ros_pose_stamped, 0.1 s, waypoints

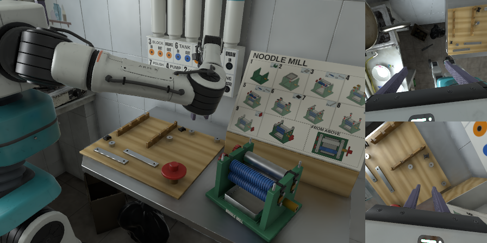R 527 -344 147, 5 12 -99, 73 -69 -5, 39. L 331 230 406, 0 0 -100, 0 -100 0, 128. Base. Camera -250 -695 578, 77 42 -47, 49 -87 2
right_pose: {position: {x: 0.5268, y: -0.3441, z: 0.1470}, orientation: {x: -0.917, y: -0.394, z: -0.044, w: 0.046}}
right_gripper: {position: 0.0392}
left_pose: {position: {x: 0.3307, y: 0.2301, z: 0.4064}, orientation: {x: -1.000, y: -0.001, z: -0.001, w: 0.000}}
left_gripper: {position: 0.1280}
base: {forward: 0.0000, left: 0.0000, turn_left: 0.000}

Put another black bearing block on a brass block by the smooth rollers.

right_pose: {position: {x: 0.5558, y: -0.2935, z: 0.1170}, orientation: {x: -0.880, y: -0.469, z: -0.060, w: 0.046}}
left_pose: {position: {x: 0.3305, y: 0.2308, z: 0.4063}, orientation: {x: -1.000, y: -0.001, z: 0.000, w: 0.000}}
